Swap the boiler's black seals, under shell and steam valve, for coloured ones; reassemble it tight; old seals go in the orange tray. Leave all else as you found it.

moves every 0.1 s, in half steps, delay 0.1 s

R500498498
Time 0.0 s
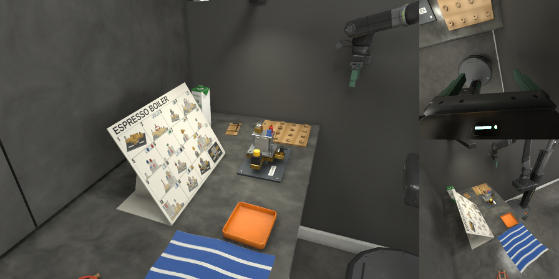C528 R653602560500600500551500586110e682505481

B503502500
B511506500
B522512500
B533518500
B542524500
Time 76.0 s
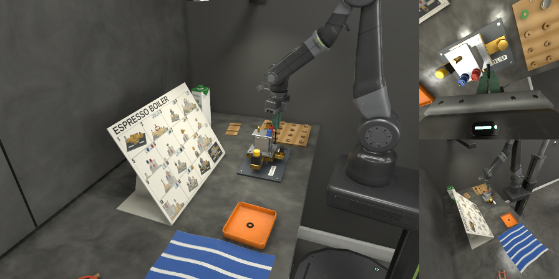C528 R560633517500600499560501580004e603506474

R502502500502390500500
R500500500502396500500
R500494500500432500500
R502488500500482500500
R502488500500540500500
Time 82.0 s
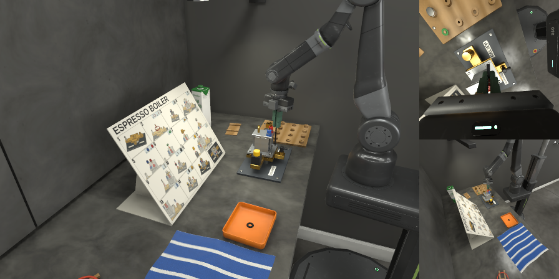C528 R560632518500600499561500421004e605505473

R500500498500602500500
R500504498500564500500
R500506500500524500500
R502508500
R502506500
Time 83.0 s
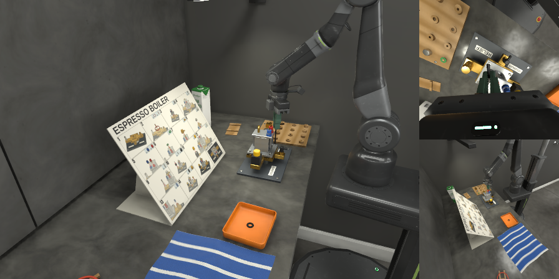C528 R560633517499600500528500404004e604505474

R500502500500390500500
R500502500500390500500
R500502500500388500500
R500502500500388500500
R500502500500390500500
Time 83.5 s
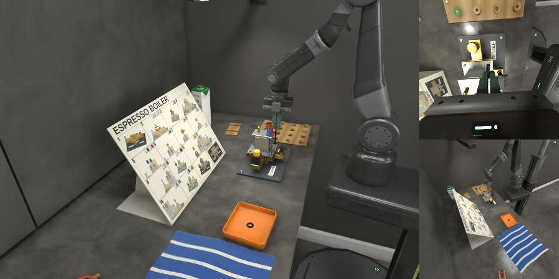C528 R560633518499600499596500472004e604506474

R500502500500390500500
R500502500500388500500
R502502500502388500500
R502502500502390500500
R500502500500390500500
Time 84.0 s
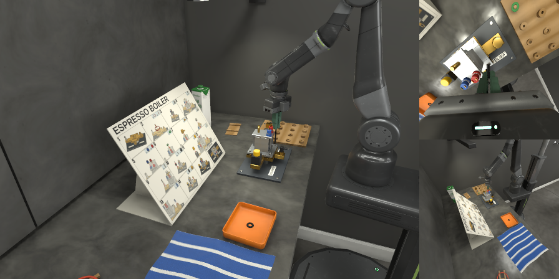C528 R560633517500600499575500566004e604506474

R500502500500388500500
R501502498502388500500
R501500498502396500500
R502494500500434500500
R502488500500482500500
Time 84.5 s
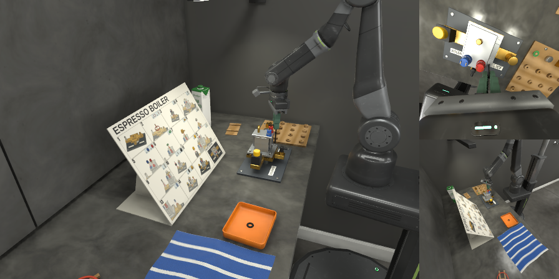C528 R560633517500600500489500599004e604506474

R502488500500540500500
R500494500500586500500
R500498500500606500500
R500500500500608500500
R502500500500610500500
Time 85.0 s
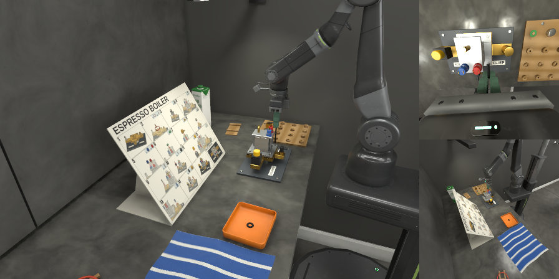C528 R560631517500600500545500589004e605505473

R502500501500610500500
R502500500500610500500
R502498500500610500500
R502498500500608500500
R502500500500608500500
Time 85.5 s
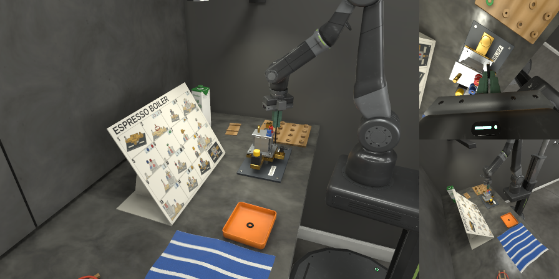C528 R560631518500600500600500510004e605505473

R502500500500610502500
R501500498500610502500
R501498498500610500500
R502498500500610500500
R502500500500610500500
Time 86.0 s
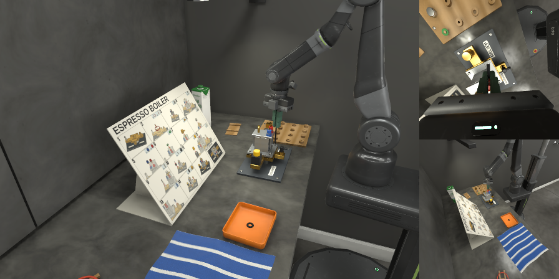C528 R560631517500600500561500421004e605505473

R501502498500602500500
R500504498500564500500
R500506500
R502506500500504500500
R502506500
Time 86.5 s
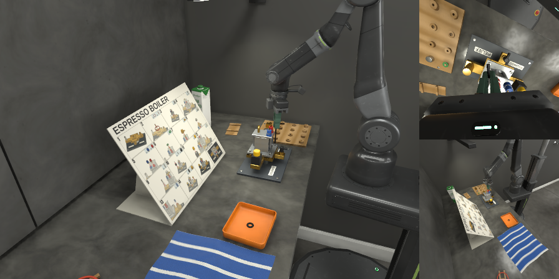C528 R560633517499600500507500400004e605505474

hold
hold
R500502500500456500500
R500502500500410500500
R500502500500390500500
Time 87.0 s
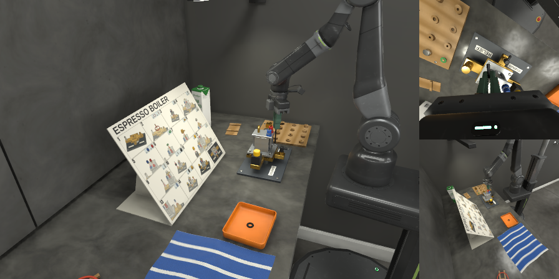C528 R560633517499600500527500404004e604505474

R500502500500390500500
R500502500500390500500
R500502500500390500500
R500502500500388500500
R500502500500388500500
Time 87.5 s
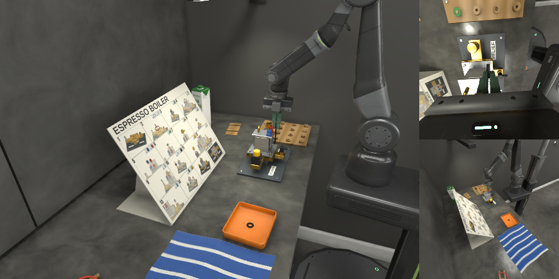C528 R560633518500600499596500472004e604506474

R502502500500390500500
R502502500500390500500
R502502500500390500500
R500502500502388500500
R500502500502388500500
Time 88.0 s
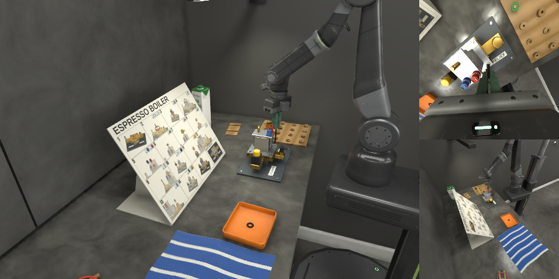C528 R560633518500600499575501566004e604506474

R500502500502390500500
R502502500500390500500
R501500498500396500500
R502494500502434500500
R502488500502482500500
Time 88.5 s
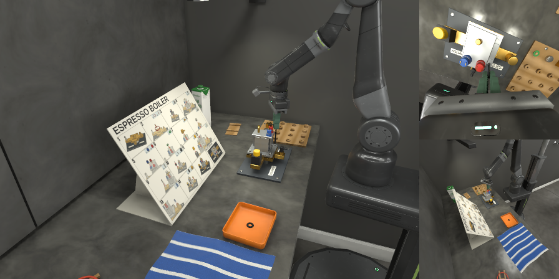C528 R560633517500600500490500599004e604506474

R502488500500540500500
R500494500500584500500
R500498500500606500500
R502500500500608500500
R502500500500608500500
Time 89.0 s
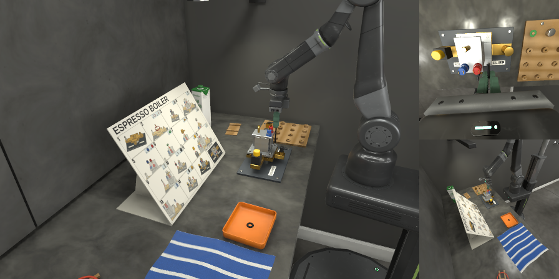C528 R560631517501600500545500589004e605505473

R502500500498610500500
R502500500498610500500
R502498501500610500500
R500498500500610500500
R502498500500610500500
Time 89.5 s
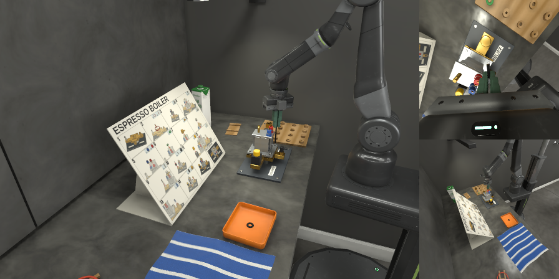C528 R560631518500600499600500510004e605505474

R502500500500608500500
R502500500500608500500
R501500498500610500500
R501498498502610500500
R502500500502610500500
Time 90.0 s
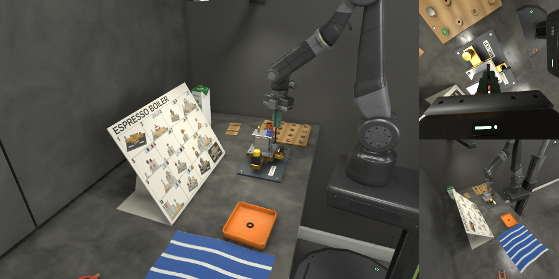C528 R560631517499600499561500421004e605505473

R502502500500602500500
R501504498500564500500
R500506498500524500500
R500506500
R500506500
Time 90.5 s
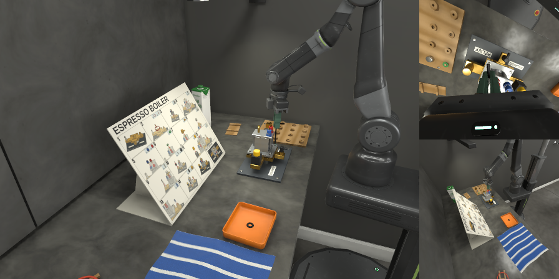C528 R560632517499600500507500400004e605505473

R502504500
hold
hold
R502502500500456500500
R500502500500410500500
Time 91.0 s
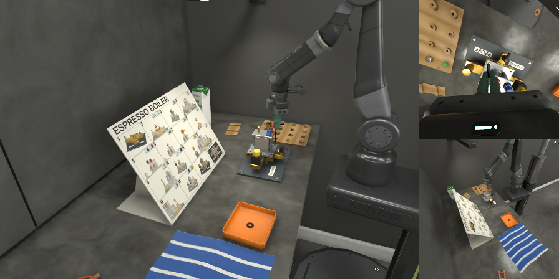C528 R560633517499600500510500400004e604505474

R500502500500392500500
R500502500500390500500
R500502500500388500500
R500502500500388500500
R500502500500388500500
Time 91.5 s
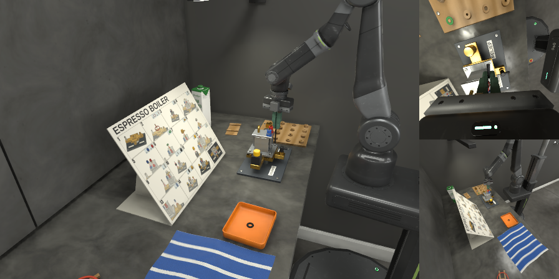C528 R560633518499600499588500453004e604506474

R500502500500390500500
R500502500500390500500
R502502500502388500500
R502502500502388500500
R500502500500388500500
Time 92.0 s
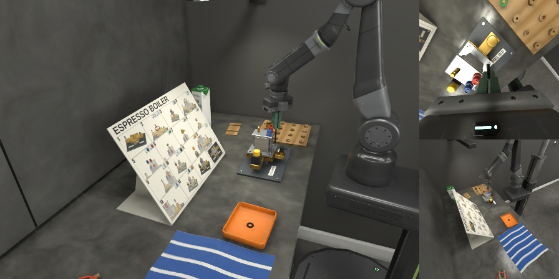C528 R560633518500600500587500550004e604506474

R500502500500388500500
R501502498500390500500
R501502498502390500500
R501500498502396500500
R502494500500432500500
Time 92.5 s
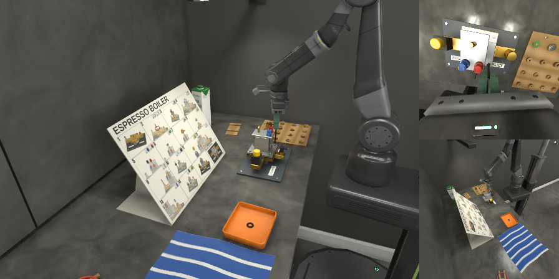C528 R560633517500600500505500600004e604506474

R502488500500482500500
R502488500500544500500
R502494500500592500500
R500498500500614500500
R500500502500618500500
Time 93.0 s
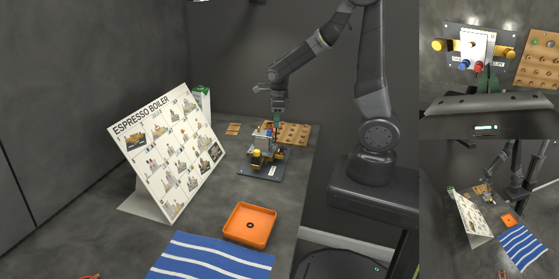C528 R560631517500600500529500596004e605505473

R500500500500618500500
R502500500500618500500
R502500500500618500500
R502500500498618500500
R502500500500618502500
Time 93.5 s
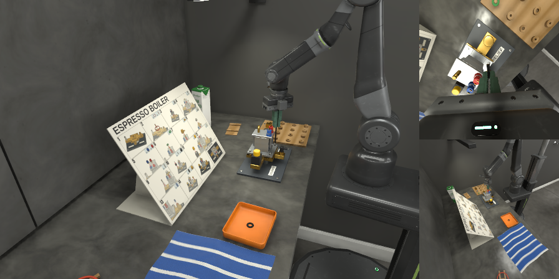C528 R560631518500600499598500518004e605505473

R502500500500610500500
R502502500500570500500
R502506500500526500500
R502508500
R502506500500500500500
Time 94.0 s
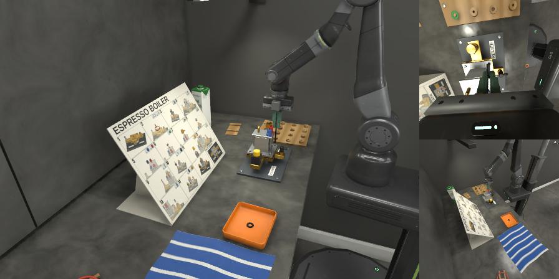C528 R560632518500600499590500456004e605505474

R502504500
hold
hold
R500502500500452500500
R500502500500404500500
R500502500500382500500
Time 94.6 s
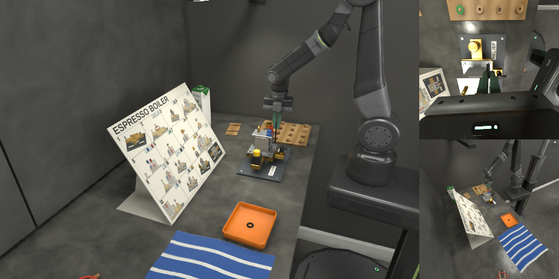C528 R560633518499600499597500478004e604505474

R500502498502380500500
R500502498502380500500
R500502498500380500500
R500502500500380500500
R502502500500380500500
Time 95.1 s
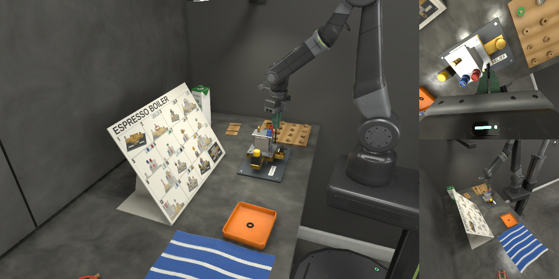C528 R560633517500600499565500576004e604506474

R501502498500380500500
R501500498500388500500
R500498498502428500500
R500492500502472500500
R502480500
